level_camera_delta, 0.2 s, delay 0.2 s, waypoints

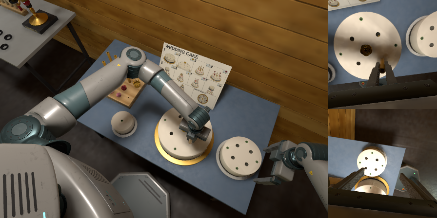R 375 819 142, -12 99 7, -48 0 -88, 128. L 106 937 295, 0 100 0, 88 0 -48, 17. Base. Camera 1116, -3 90 44, 100 3 0

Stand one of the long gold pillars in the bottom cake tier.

R500500500500500500500 L500533500501500499492 B500501500
